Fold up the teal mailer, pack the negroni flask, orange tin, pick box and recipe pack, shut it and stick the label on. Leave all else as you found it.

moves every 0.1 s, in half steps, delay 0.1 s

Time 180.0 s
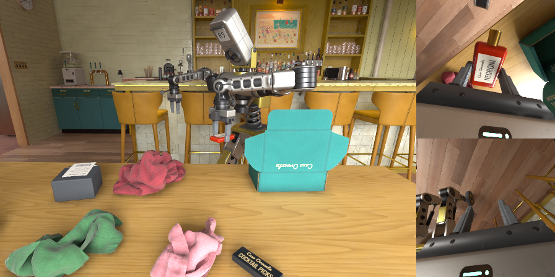C517 R443570625500600500433500574056e494506676 L516571472500600500566500425058e584508447

B506500563
B506501567
B507501571
R500500500 B507501574
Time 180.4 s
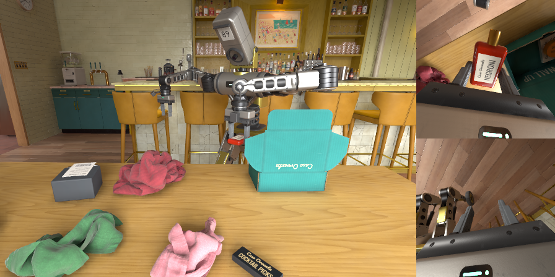C517 R433570600500600500420500560056e473506660 L534571464500600500579500439058e605508453

B507500577
B507500580
B508500582
B508501583
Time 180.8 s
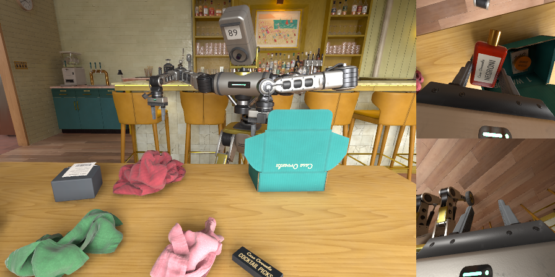C517 R428570569500600500409500541056e452506636 L557571460500600500591500459058e629508465

B508501584
L502498499 B508501585
B508500586
B508500586
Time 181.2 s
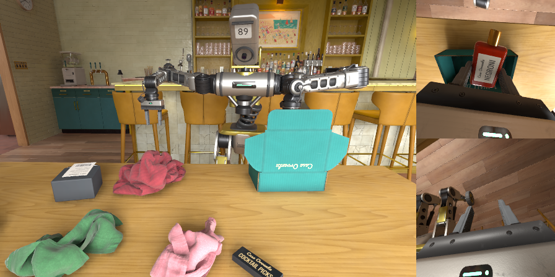C517 R430570534500600500401500516056e437506606 L583571461500600500599500483058e651508484

B508501585
B508501584
B508501583
R500500500 B508500581
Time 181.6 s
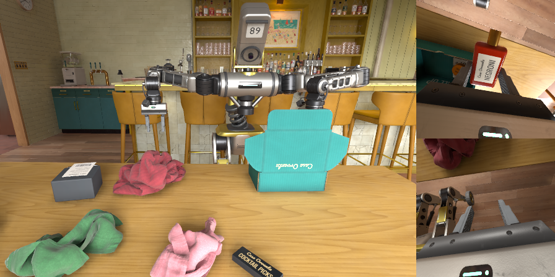C517 R443570497500600500401500487056e429506563 L611571471500600500599500512058e671508516

B508500579
B507500576
B507501573
B507501570
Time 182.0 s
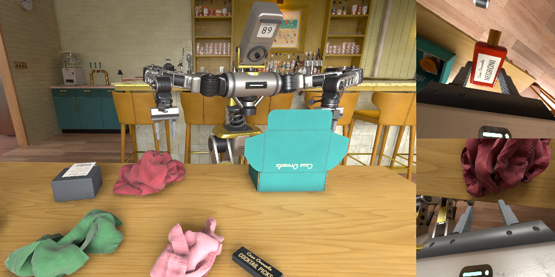C517 R459570473500600500406500467056e431506539 L628571482500600500594500533058e677508535

B506501566
L498500499 B506500562
B505500558
B505500553
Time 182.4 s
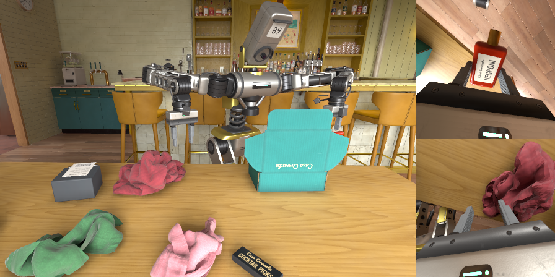C517 R479570453500600500414500448056e438506512 L643571497500600500586500551058e680508558

R499500502 B505500548
B504500543
B503500538
B503500532
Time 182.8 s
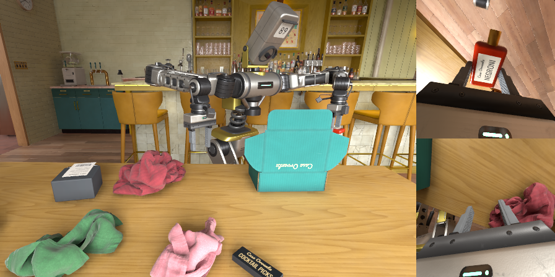C517 R496570442500600500423500436056e446506494 L651571509500600500577500563058e679508575

B503500527
R498500499 B502500521
L498498499 B501500515
R497500500 B501500508
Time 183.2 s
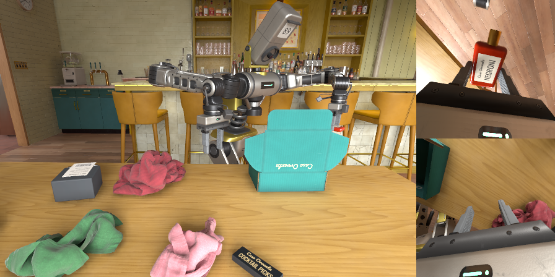C517 R506570436500600500429500430056e453506483 L655571517500600500571500570058e677508586

hold
hold
hold
hold
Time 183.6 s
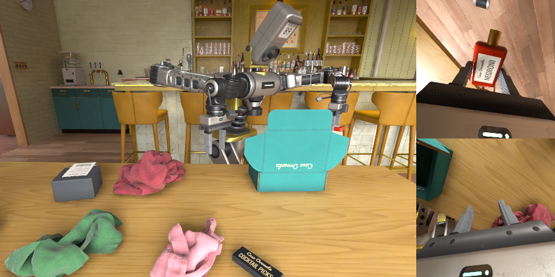C517 R507570436500600500430500429056e454506483 L656571517500600500571500571058e677508586

hold
R503504463494500495500
R506510423488502490500
R509514392483502483500
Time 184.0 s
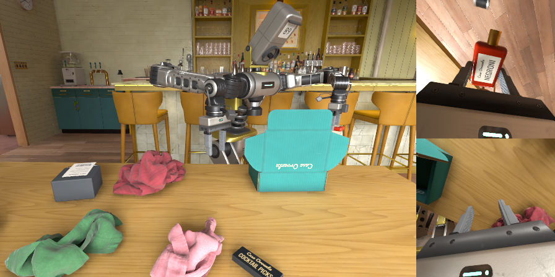C517 R508570430503600497429500429056e454506482 L656571517500600500571500571058e677508586

R511516372480502480500
R510516363479502479500
R510516360476502479500
R510516360476504479500
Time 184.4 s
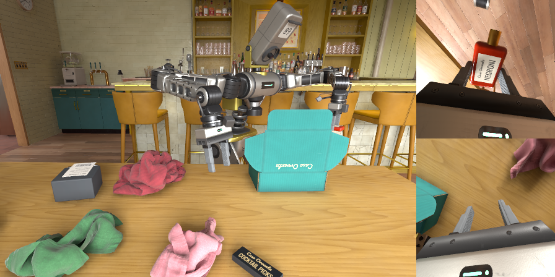C517 R510574399519596481428500430056e459511468 L656571517500600500571500571058e677508586

R512514362476504479500
R512514362476504479500
R510514366477502480500
R507510385480502483500
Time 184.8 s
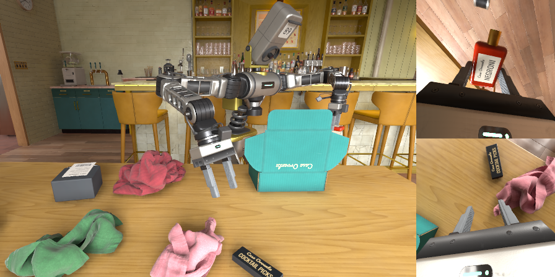C517 R512577373531589467427500432056e465515458 L656571517500600500571500571058e677508586

R505508412483502486500
R502502452
R500500484496502499500
hold
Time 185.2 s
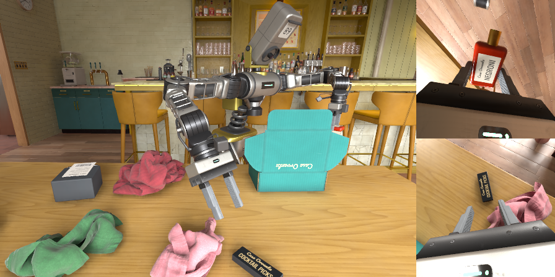C517 R513579358538583459426500432056e473518449 L656571517500600500571500571058e677508586

R498500499
hold
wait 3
R502502501
R500502503
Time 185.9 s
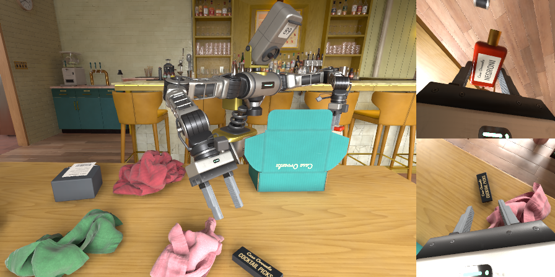C517 R513579358537583459426500433056e473518449 L656571517500600500571500571058e677508586

hold
hold
hold
R518518479500498500500
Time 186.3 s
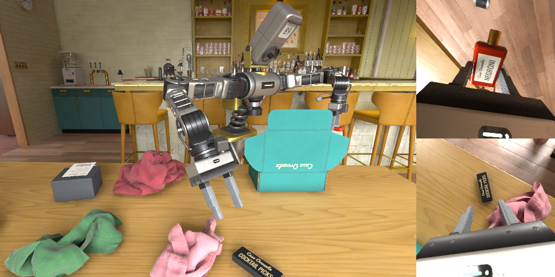C517 R513579358537583459426500433056e473518449 L656571517500600500571500571058e677508586

R540536458
R553550445500496500500
R551554444500496500500
R542560455e586536453
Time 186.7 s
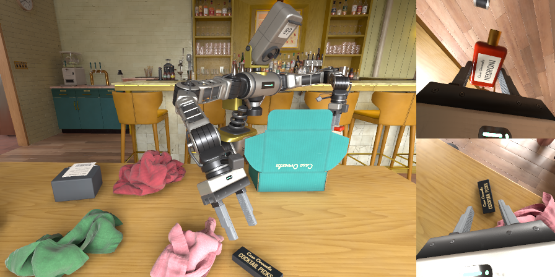C517 R522587349538583460427500431056e482522441 L656571517500600500571500571058e677508586

R529564470e573536468
R514558483e551534484
R504548495
R498526499
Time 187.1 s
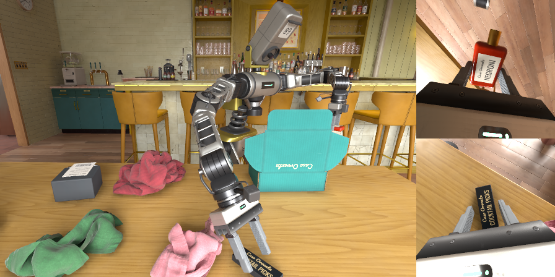C517 R527600344539583460428500431056e498530434 L656571517500600500571500571058e677508586

R497508500
R500500500500498500500
hold
hold
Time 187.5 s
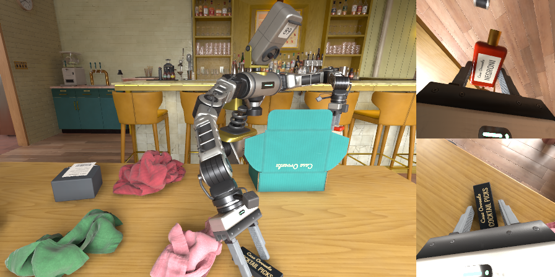C517 R527602344539583460428500430056e500533433 L656571517500600500571500571058e677508586

R500500500500500500496
hold
R500500500500500500496
R499500502500500500496
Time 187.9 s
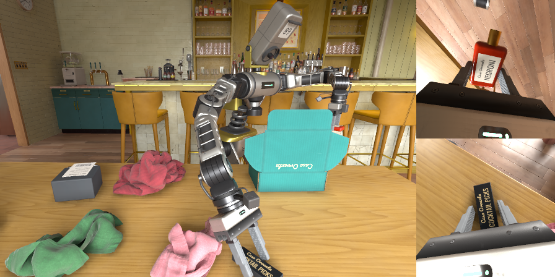C517 R527602344539583460428500430050e501533433 L656571517500600500571500571058e677508586

R499500502500500500496
R498500499500502500496
R500500500500500500496
R500500500500500500496
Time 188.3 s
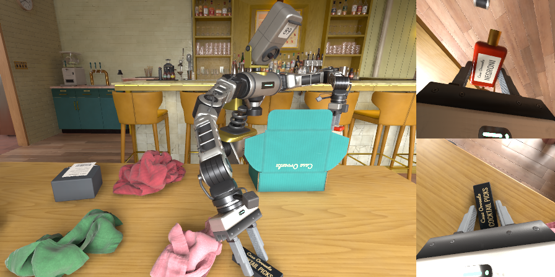C517 R527602344539583460428500430042e500532433 L656571517500600500571500571058e677508586

R500500500500500500496
R500500500500500500496
R502500501500500500496
R500500500
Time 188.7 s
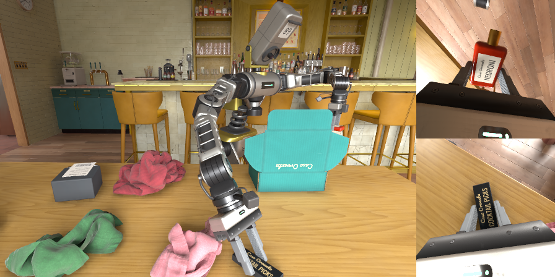C517 R527602344539583460428500431037e500532434 L656571517500600500571500571058e677508586

R500500500500500500496
hold
hold
hold
R500474500 L479504479
